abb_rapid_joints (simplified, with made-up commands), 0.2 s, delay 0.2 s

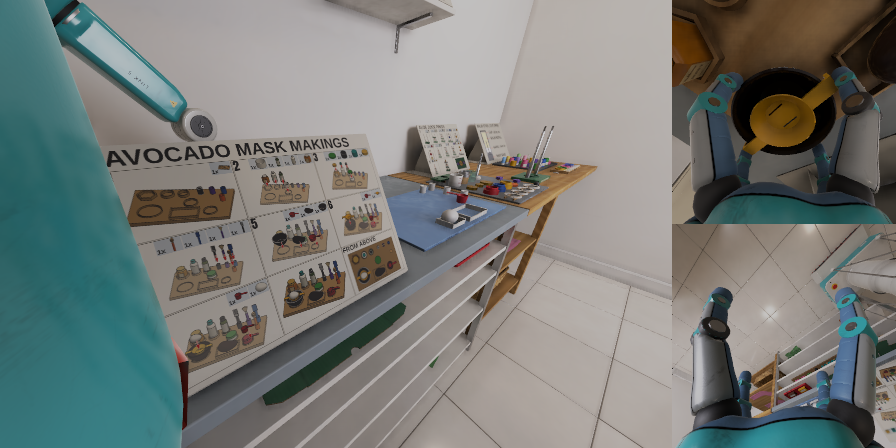R joints 87 87 -62 105 -71 103 130, 412 -388 346, 0 0 -100, 1 100 0, 126, tips 0 -73 123, 72 0 123, 0 72 123, -72 0 123. L joints 57 113 -103 99 -72 43 -2, 240 653 66, 1 1 -100, 99 15 1, 123, tips 0 69 123, 62 0 124, 0 -68 123, -63 0 124. Torso joints 427. Base. Head 50 25. Camera 136 70 292, 58 69 -42, 76 -64 0
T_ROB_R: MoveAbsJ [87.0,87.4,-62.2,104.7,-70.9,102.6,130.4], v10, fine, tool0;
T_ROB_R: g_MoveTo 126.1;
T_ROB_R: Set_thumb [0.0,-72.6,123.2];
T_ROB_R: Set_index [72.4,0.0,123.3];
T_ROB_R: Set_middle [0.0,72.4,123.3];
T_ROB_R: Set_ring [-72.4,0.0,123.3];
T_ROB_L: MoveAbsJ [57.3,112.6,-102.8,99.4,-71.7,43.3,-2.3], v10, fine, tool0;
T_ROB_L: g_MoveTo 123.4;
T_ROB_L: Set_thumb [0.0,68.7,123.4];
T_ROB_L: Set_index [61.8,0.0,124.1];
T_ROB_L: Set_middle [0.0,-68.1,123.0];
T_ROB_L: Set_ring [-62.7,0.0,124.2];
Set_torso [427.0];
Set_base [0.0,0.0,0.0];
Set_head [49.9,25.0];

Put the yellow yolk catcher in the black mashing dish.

T_ROB_R: Set_thumb [0.0,-72.5,123.2];
T_ROB_R: Set_middle [0.0,72.3,123.3];
T_ROB_R: Set_ring [-72.3,0.0,123.3];
T_ROB_L: MoveAbsJ [57.3,112.6,-102.8,99.5,-71.7,43.3,-2.2], v10, fine, tool0;
T_ROB_L: g_MoveTo 121.9;
T_ROB_L: Set_index [61.3,0.0,124.2];
T_ROB_L: Set_ring [-62.3,0.0,124.3];
Set_base [0.1,0.0,0.0];
